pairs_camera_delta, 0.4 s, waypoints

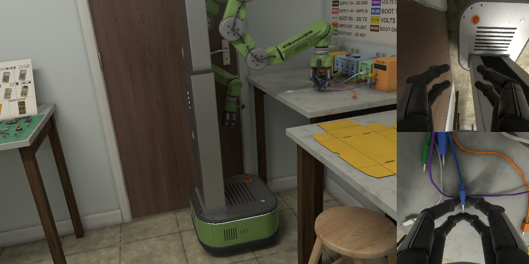R 566 -209 1623, 10 93 35, 83 11 -54, 5, tips 18 -10 146, 18 11 146, -18 5 147, -18 -4 147. L 169 -38 2077, -14 94 30, 19 33 -93, 50, tips 18 33 146, 18 -33 146, -18 -33 146, -18 33 146. Base. Camera 1305, -10 -93 -35

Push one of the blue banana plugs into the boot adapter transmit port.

R: position x=+0 y=+0 z=+0 grip=-5 thumb thumb_x=+0 thumb_y=+28 thumb_z=-17 index index_x=+0 index_y=-40 index_z=-28 middle middle_x=+0 middle_y=-41 middle_z=-32 ring ring_x=+0 ring_y=+41 ring_z=-32 | L: position x=+0 y=+0 z=+0 grip=+1 thumb thumb_x=+0 thumb_y=+0 thumb_z=+0 index index_x=+0 index_y=+0 index_z=+1 middle middle_x=+0 middle_y=+0 middle_z=+1 ring ring_x=+0 ring_y=+0 ring_z=+1 | base forward=+0 left=+0 turn_left=+0.0
